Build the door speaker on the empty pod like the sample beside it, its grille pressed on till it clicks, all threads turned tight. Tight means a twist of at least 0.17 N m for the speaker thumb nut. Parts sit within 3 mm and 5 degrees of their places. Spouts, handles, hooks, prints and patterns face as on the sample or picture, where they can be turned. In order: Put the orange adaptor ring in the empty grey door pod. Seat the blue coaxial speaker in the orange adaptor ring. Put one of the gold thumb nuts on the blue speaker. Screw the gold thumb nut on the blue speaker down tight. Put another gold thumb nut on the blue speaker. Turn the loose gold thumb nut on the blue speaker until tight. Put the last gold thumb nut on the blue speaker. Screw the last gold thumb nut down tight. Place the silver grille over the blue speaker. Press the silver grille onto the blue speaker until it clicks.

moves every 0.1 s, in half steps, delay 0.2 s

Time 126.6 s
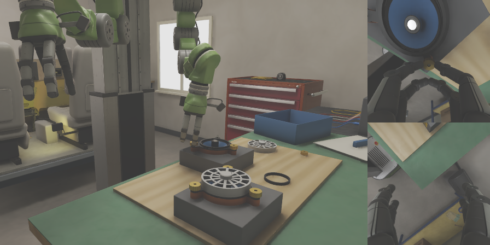C514 R437518386513599491517489402126t518426647i518574647m482574647r482426647e435483464 L506565459483599501491500400018t518517647i518483646m482494642r482506643e507506535

L500498500499478502500t500502500i500498500m500498500r500502500e500506504
L500498496499440502500i500498500m500498500r500503500
L502496492500406500500t500502500i500497500m500497500r500503500
L505494491500386500500t500504500i500496500m500491502r500509502
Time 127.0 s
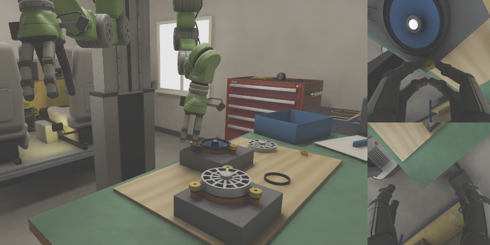C514 R437518386513599491517489402126t518426647i518574647m482574647r482426647e435483464 L506565458483598498508500400023t519520647i518480647m482492643r482508643e507507536

L506494489500384500500i500498500m500489503r500510503
L509496491500384500500t500501499m500490503r500510503
L511496492500382500500m500493502r500507502
L514498496500382500500
